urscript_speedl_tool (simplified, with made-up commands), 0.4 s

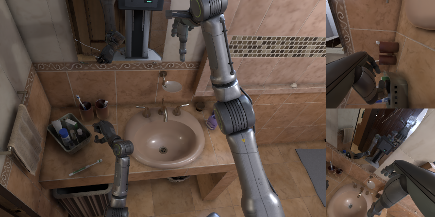R 118 509 687, 0 100 0, -14 0 99, 114, tips 18 -13 147, 25 124 148, 5 125 149, -15 125 145, -33 123 122. L -234 1102 652, -80 59 12, 3 24 -97, 12, tips 21 -34 128, 21 -78 129, 8 -52 88, -11 -48 79, -25 -46 71. Camera 1214, 9 79 61, 99 -12 0

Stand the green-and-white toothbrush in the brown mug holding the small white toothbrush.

right: speedl(in_tool([0.000, 0.000, 0.000, 0.00, 0.00, 0.00]), a=5)
right: rq_move(0)
right: set_thumb([0.000, 0.000, 0.000])
right: set_index([0.000, 0.000, 0.000])
right: set_middle([0.000, 0.000, 0.000])
right: set_ring([0.000, 0.000, 0.000])
right: set_little([0.000, 0.000, 0.000])
left: speedl(in_tool([0.018, 0.212, 0.071, -0.44, 0.35, -0.34]), a=5)
left: rq_move(226)
left: set_thumb([0.000, 0.000, 0.000])
left: set_index([0.000, 0.000, 0.000])
left: set_middle([0.000, 0.000, 0.000])
left: set_ring([0.000, 0.000, 0.000])
left: set_little([0.000, 0.000, 0.000])
